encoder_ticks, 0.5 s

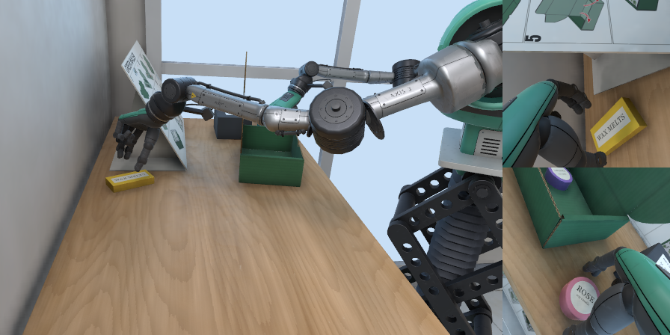R joints 48 39 -51 86 77 -62 -37, 524 -127 23, -1 0 -100, 41 91 -1, 84, tips 15 -3 125, 23 95 127, 6 97 125, -10 40 66, -22 39 60. L joints 58 30 -33 50 39 -50 -30, 707 376 63, 19 37 -91, -90 44 0, 63, tips 15 -7 124, 24 -86 125, 6 -85 125, -10 -40 66, -21 -39 60. Torso joints 308. Base. Camera 105 1055 454, 37 -84 -41, -90 -43 8
2590,2496,1471,3025,2925,1338,1630,84,15,-3,125,23,95,127,6,97,125,-10,40,66,-22,39,60,2703,2392,1668,2619,2492,1476,1705,63,15,-7,124,24,-86,125,6,-85,125,-10,-40,66,-21,-39,60,308,0,0,2048

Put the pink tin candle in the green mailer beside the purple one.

2586,2495,1470,3023,2923,1344,1626,83,15,1,125,24,100,125,6,93,125,-10,40,66,-21,39,59,2703,2392,1668,2618,2492,1476,1704,63,15,-8,124,24,-86,125,6,-86,125,-10,-40,66,-21,-39,60,308,0,0,2048
